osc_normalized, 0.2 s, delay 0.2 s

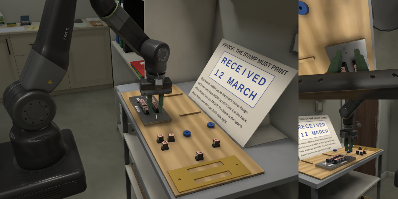R 476 40 70, 0 0 -100, -97 24 0, 27. Base. Camera 108 -727 554, 36 81 -46, 91 -41 0

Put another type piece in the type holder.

[-0.007, -0.282, -0.015, -0.008, -0.002, -0.070, 0.50, 0.000, 0.000, 0.000]
